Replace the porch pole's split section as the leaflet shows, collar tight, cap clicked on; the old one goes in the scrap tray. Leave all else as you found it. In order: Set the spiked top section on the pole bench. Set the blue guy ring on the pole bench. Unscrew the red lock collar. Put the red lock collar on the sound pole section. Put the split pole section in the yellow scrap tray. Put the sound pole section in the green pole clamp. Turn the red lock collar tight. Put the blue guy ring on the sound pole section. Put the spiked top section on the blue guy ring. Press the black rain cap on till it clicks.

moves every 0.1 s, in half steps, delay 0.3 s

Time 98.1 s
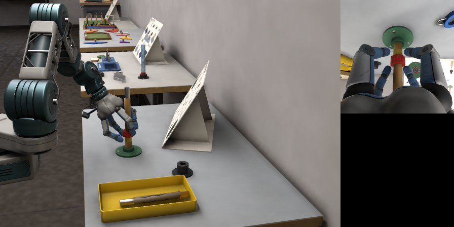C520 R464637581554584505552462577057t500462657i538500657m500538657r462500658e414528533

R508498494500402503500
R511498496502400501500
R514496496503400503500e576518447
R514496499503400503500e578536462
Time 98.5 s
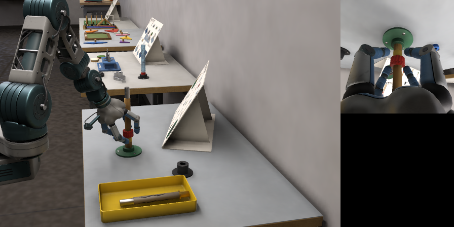C520 R463638580537584539487463592057t500462657i538500657m500538657r462500658e422523518

R514498499502398501500
R514500499502398501500
R513500503500398503500
R513502503500400503500
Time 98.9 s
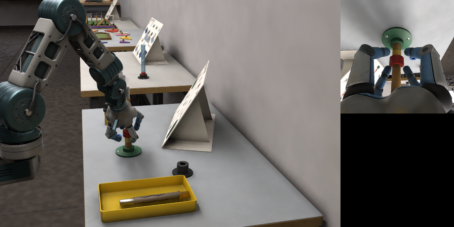C520 R464637580501584554430462560057t500462657i538500657m500538657r462500658e437528510

R510502504499410502500
R509502502499422502500t500506500i494500500m500495500r507500500
R506502502499440502500t500502500i497500500m500497500r504500499
R506504502499458502500t500509497i485500495m500485495r516500495
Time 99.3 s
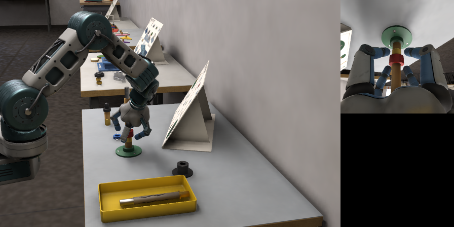C520 R465637581464584541408462498057t500462657i538500657m500538657r462500658e454539517

R503502500500478500500t500505500i495500500m500496500r505500500
R501500498500496500500t500503501m500498501r498500501
R500500497500514500500t500499500i499500500m500498500r504500499
R498502499499528502500t500509495i484500493m500484493r520500491
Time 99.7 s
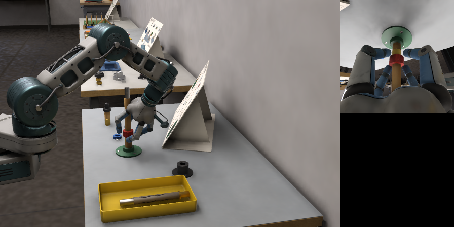C520 R465637581451584524416462462042t500469656i529500656m500529656r469500657e460545525

R497500497500546500500t500518491i472500485m500472485r532500483
R497500495498562499500t500520490i469500483m500469483r535500481
R497498495500576500500t500518492
R495498493500586500500i471500484m500471484
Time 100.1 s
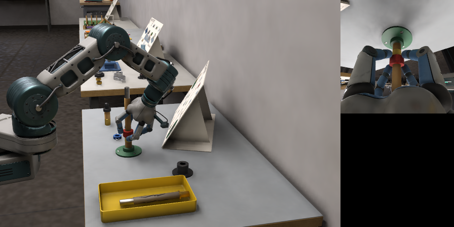C520 R465637581454584530412461473038t500471655i528500656m500528656r470500657e457542520

R494498495500592500500
R494498495500592500500e423460472
R495498496502592501500e424464487
R494498498502592501500
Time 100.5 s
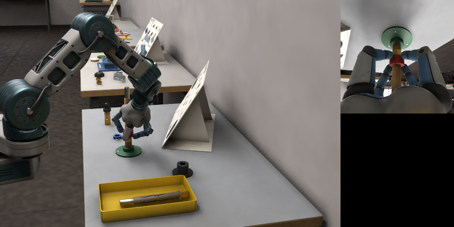C520 R464637581478584549411462526036t500472655i527500655m500527656r470500657e444531512

R494500498500592500500
R493500499500592500500
R494500500500592500500
R494500500501592498500e443508556
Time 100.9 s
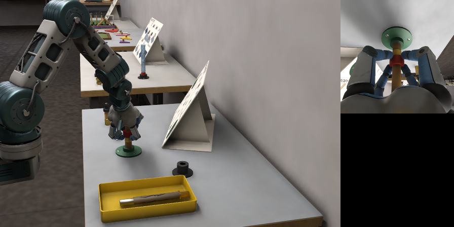C520 R464637581513584552447462575036t500472655i527500655m500527656r470500657e429524513

R496498502500592497500
R497498503500592497500
R497498503501594498500
R500498503500594497500
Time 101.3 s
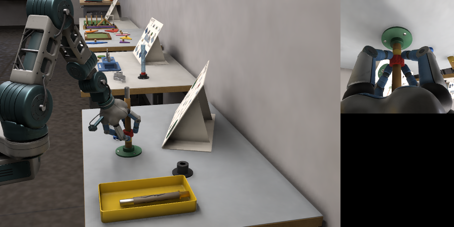C520 R464637581543584533505462592036t500472655i527500655m500528656r470500657e417524525

R500498503500592497500r534501480
R500498503500592497500
R503498503500592497500e515552577
R503498503498592499500
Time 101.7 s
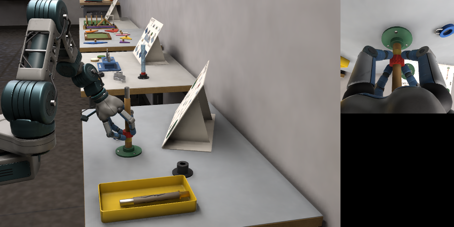C520 R464637582554584499561462569036t500472655i527500655m500528656r471500656e415531541

R504498501498592499500
R504498501498592499500
R504498501497584497500
R503498500498572499500
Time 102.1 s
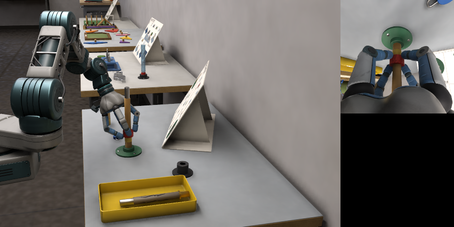C520 R464637582541585466591462517036t500472655i527500655m500527656r471500656e420541556

R501498498498554499500i471501485r534501480
R501498498497538500500t500513494i478501489m500478489r527501486
R500498497497524500500t500505498i492500497m500492497r509500496
R498498499497512500500t500499500i501500500m500501500r499500500
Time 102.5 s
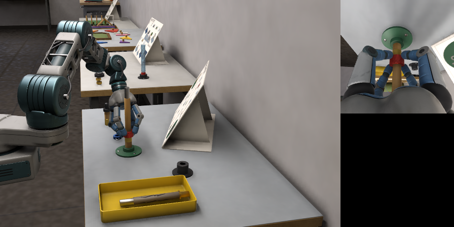C520 R464638582516584449586462465036t500472655i527500655m500527656r471500656e428548566

Rt500497500i503500500m500503500r497500500
R498500499497502500500t500496500i504500500m500504500r496500500
hold
R498502499500500500500t500499500m500502500
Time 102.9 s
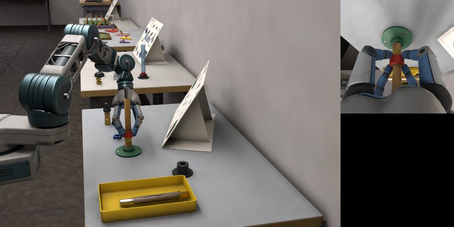C520 R464637582509584447579462452040t500470655i529500656m500529656r469500657e430549568

hold
R500500500i501500500m500502500r498500500
R500500500500492500500
R500498500500478500500
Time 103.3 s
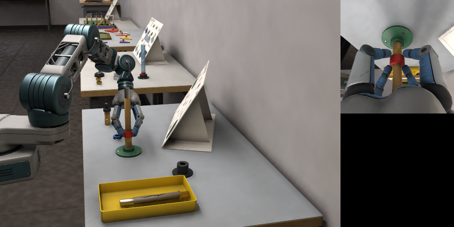C520 R464637582508584446579461452046t500467655i533500656m500532656r466500657e430549568

R496498499500460500500t500498501i502500500m500503500r498500500
R494498500500442500500t500496502i503500501m500503501
R494500498500424500500i504500501m500503501r498500501
R494498495500410500500t500497501e450460432
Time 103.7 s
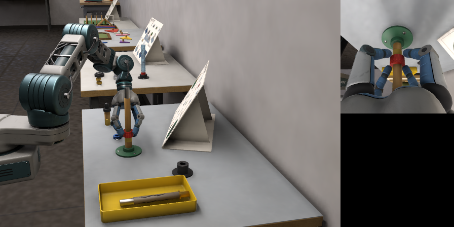C520 R464637582514584447584461461048t500467655i534500656m500534656r464500657e428547566

R494498492500402500500e452460421
R494498492500400500500
R495500493502402501500m500501500
R497500492502402501500
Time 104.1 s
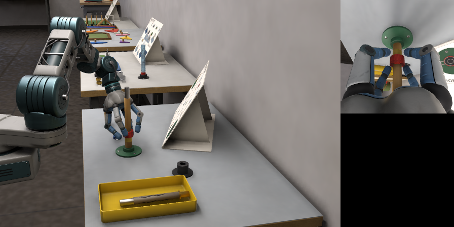C520 R464637582541584464591461514055t500463657i537500657m500537657r462500658e418540554

R499500492502400501500
R502498491500400500500
R502500491500402500500
R505500491500402503500
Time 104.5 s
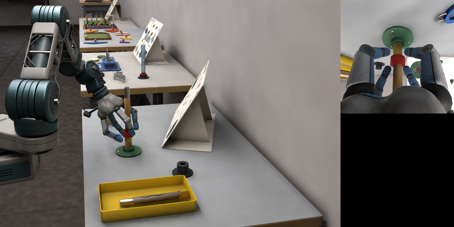C520 R463637581555584500558462572057t500462657i538500657m500538657r462500658e414529536

R508500491500400503500
R511498494500400503500e561496431
R513498498503400503500e568514440
R514496499503400503500
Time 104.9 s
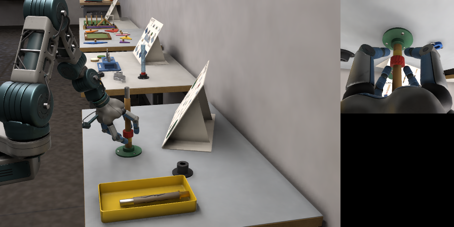C520 R463638580540584536496463593057t500462657i538500657m500538657r462500658e421523520

R514496499503400503500
R513498501502400501500
R513500501502398501500
R513502503500398503500
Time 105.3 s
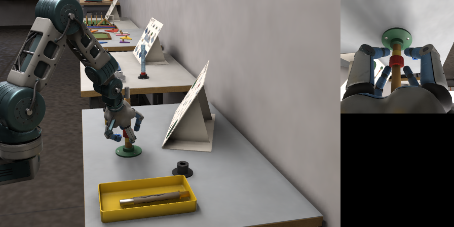C520 R464637580506584553435463566057t500462657i538500657m500538657r462500658e435527511

R513502503500404503500
R510502504499414502500
R507502501499430502500t500511500i489500500m500489500r511500499
R506502502499450502500r511500499
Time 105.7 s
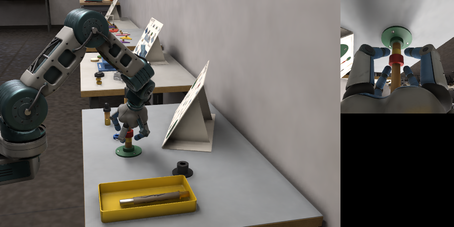C520 R465637581468584544408462506057t500462657i538500657m500538657r462500658e452537516

R504502501500470500500t500502499i496500499m500496499r505500499
R500502500498486499500t500507496i488500494m500487494r515500494
R498500499497504500500t500516492i476500488m500475487r527500487
R500500497499520502500t500521490i470500484m500469483r534500481
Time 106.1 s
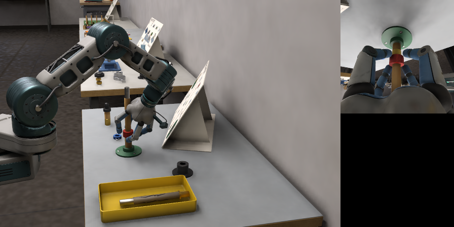C520 R465637581452584526415462464041t500470658i529500657m500530658r469500657e460544524

R498500496500536500500i472500485
R497498495500554500500t500518492
R497498495500570500500
R494498495500582500500e439456452
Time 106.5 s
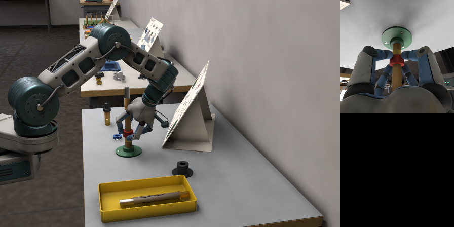C520 R465637581453584528413461470037t500472655i526500655m500528656r470500657e458542522

R494498495500590500500r533500481e429454456
R493500496502592501500e429456469
R494500498502592501500e430456486
R494500498500592500500
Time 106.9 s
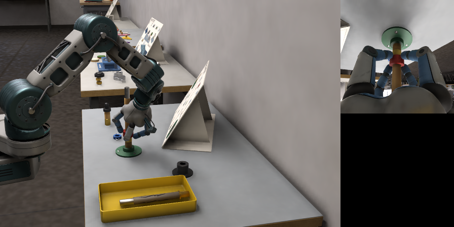C520 R465638581474584547409462518037t500472655i526500655m500528656r470500657e445533513

R493500499500592500500
R494500500500590500500
R494500500499590502500e436490540
R496500502500590500500
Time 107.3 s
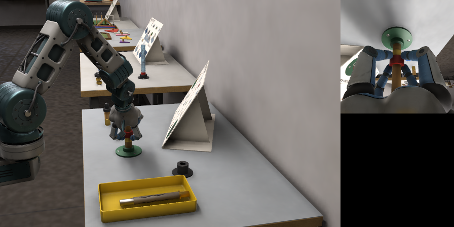C520 R464638581510584553441462571037t500472655i526500655m500528656r470500657e430524513

R496500502501592498500
R497500503501592498500
R499500504501592498500
R499500504501592498500
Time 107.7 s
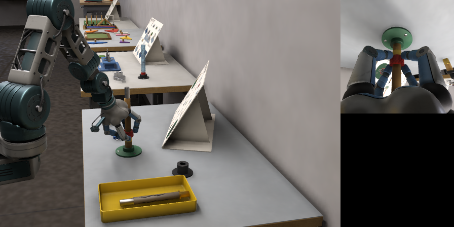C520 R463638581540584536497462593037t500472655i526500655m500528656r470500657e418524523

R502500504501594498500
R502500504500592500500e504546575
R503500503498592499500
R503500503500592497500t500517493m499470484r534500481
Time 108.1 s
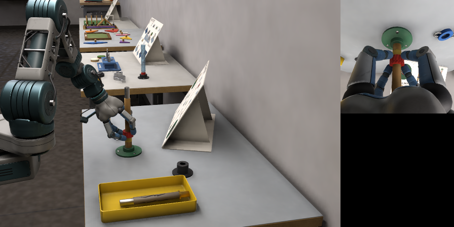C520 R463638582554584503555462574037t500472655i526500655m500528656r471500656e414530539

R504500501500592497500m499470484
R504500501500592500500m499470484
R506500500500586500500m499470483
R506500500498576499500m499470484
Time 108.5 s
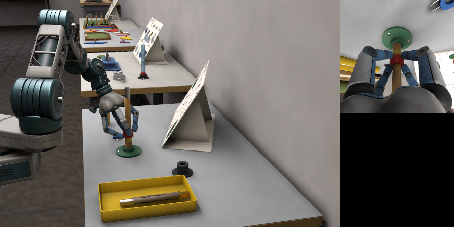C520 R464638582544584469589462523037t500472655i526500655m500528656r471500656e419540555

R504500498497562500500m499470484
R503500497497546500500m498470484
R500500497500530500500t500509497i486500494m499484493r518500492
R500500497500516500500t500501500i501500500m500501500r501500500
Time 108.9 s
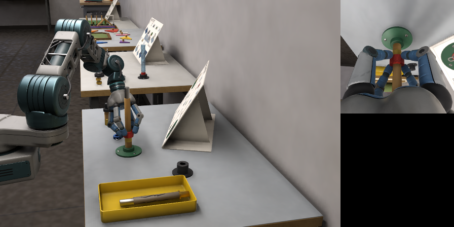C520 R464638583519584450587462469037t500472655i526500655m500528656r471500656e428547566

R500500497499508502500t500498500i502500500m500502500r498500500
Rt500496500i503500500m500504500r496500500
Rt500496500i503500500m500503500r496500500
Rt500497500r497500500
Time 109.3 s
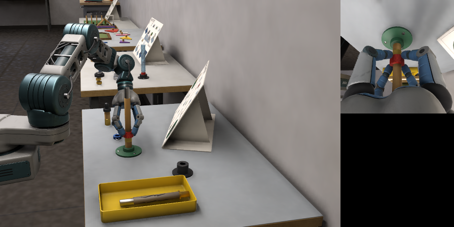C520 R464637583509584447579462452040t500471656i529500656m500530656r470500657e431549568

Rt500499500
hold
hold
R498500499500484500500t500498500i503500500m500502500r498500500
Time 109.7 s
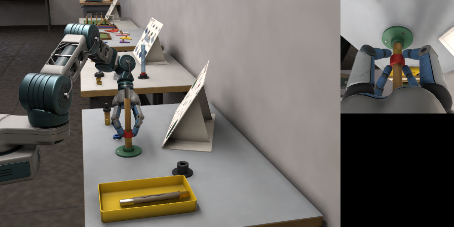C520 R464638582508584446579462452048t500467656i532500656m500533656r466500657e431549568

R498500499500468500500t500497501i504500501m500503500r497500500
R496498499500450500500i505500502m500504501
R494500498500432500500t500498501
R493500496501416498500t500498501r499500501e449470442
R494498495501406498500
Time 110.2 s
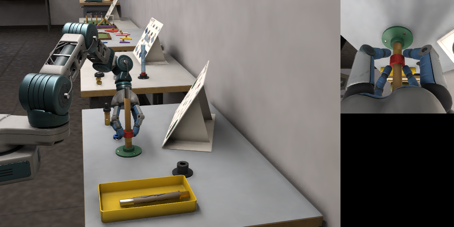C520 R464638582516584448585462465052t500464656i535500656m500535656r464500657e427546565

R494498492500402500500i501500500
R495498493500400500500
R497500492500400500500
R498498490502402501500
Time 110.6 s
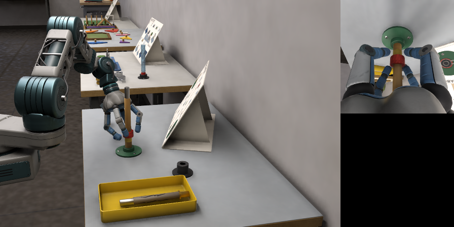C520 R464638582544584468590461522056t500462657i537500658m500537657r462500658e417538552

R499500492502402501500
R502500491502400501500
R504500493502400501500
R507500492500402503500
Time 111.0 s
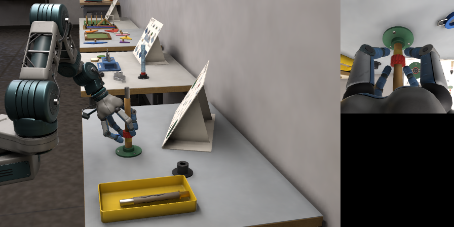C520 R463638581554584505552462577056t500462658i538500658m500537657r462500658e414528534

R508500494500402503500e553488424
R511498496502400501500
R514496496503400500500
R514496499503400503500
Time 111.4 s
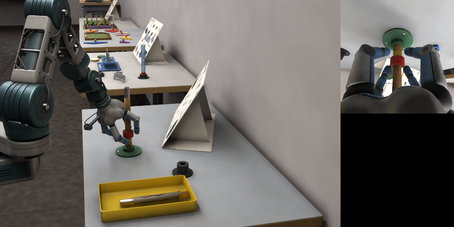C520 R463638580537584539488463592056t500462658i538500658m500538657r462500658e422523518

R514498502502398504500
R514498502502398501500
R514500502502398501500
R511502502500400503500
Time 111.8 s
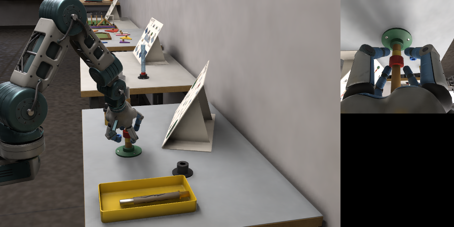C520 R464638580501584554430462560057t500462658i538500658m500538657r462500658e438528511

R510502504499410502500
R507502504499422502500t500506500i494500500m500494500r507500500
R506502502499440502500t500502499i496500499m500497499r504500499
R506502502500458500500t500510497i485500495m500485495r516500495
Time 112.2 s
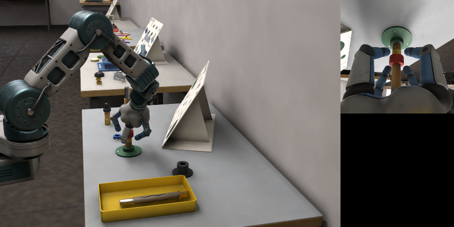C520 R465637581464584541408462498057t500462658i538500658m500538657r462500658e454538518

R504502501500478500500t500505500i495500500m500496500r505500500
Rt500502501r498500501
R500500497499512502500t500501500i497500500m500496499r506500498
R497502497499528502500t500510495i482500492m500480491r522500490e484488476
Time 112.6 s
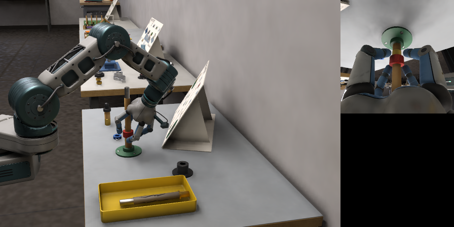C520 R465637581451584525416462462042t500469656i529500655m500530655r470500656e460544525

R498500496498548499500t500519490i471500484m500469483r534500482
R497500495498564499500t500519490i470500483m500469483r534500481
R497498495500578500500i472500484
R495498493502586501500t500517492
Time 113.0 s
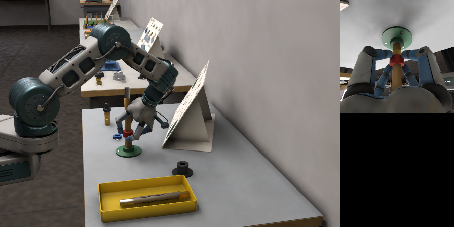C520 R465638581454584530412461473039t500471656i527500656m500529656r471500657e457542521

R494498495500592500500
R494498495500592500500e423456472
R494498495500592500500
R494498498500592500500
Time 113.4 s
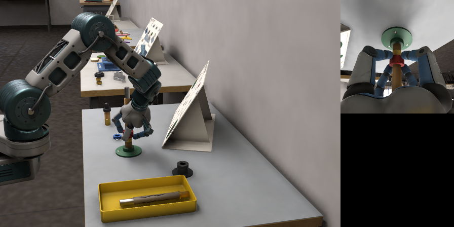C520 R465638581478584550411461525037t500472655i526500655m500528656r471500657e445531513

R494498498500592500500
R493500499500592500500
R494500500500594500500
R494498500501594498500i473501486m499469483r533501481e441504555
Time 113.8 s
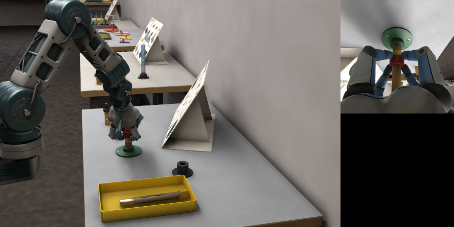C520 R464638581513584552446462575037t500472655i526500655m500528656r471500656e429524514

R496498502501592498500
R497498503501592498500
R497498503500594497500
R497496503500594497500
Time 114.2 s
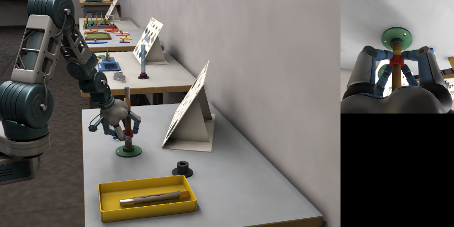C520 R464638581543584533505462592037t500472655i526500655m500528656r471500656e418524525

R500496503500594497500
R500498503500592497500e505546579
R502498504498592496500
R503496503498592496500
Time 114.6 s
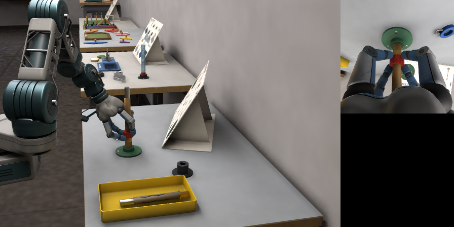C520 R464638582553585499561463570037t500472655i527500655m500528656r472500656e415531542

R503498503500594497500i472501485m499469482r533501481
R504498501500592497500i473501485m499469482r533501481
R504496501498584499500t500516493i473501486m499469482r533501481
R504498501497574497500i472501486m499469482r533501481
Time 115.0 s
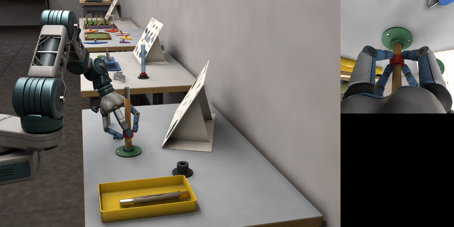C520 R464638582541584465591463517037t500472655i527500655m500528656r472500656e420540557

R503498500498558496500i473501486m499469482r533501480
R501498498498542496500i473501486m499470482r534501480
R500498497497524497500i473501486m499469482r534502479
R500498497497512497500i473501487m499469482r534502479
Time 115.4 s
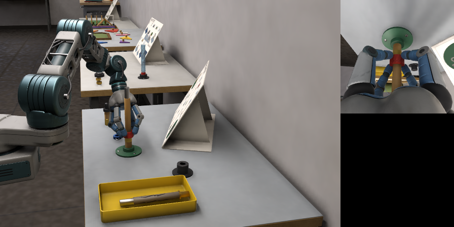C520 R464638582516584449587463466036t500473655i527500655m500527656r471500657e428547566

Ri474502487m499469482r534502479
Ri474502487m499469482r534502479
R498498499i474502487m499469482r534502479
Rt500508497i486501494m499484492r519501491
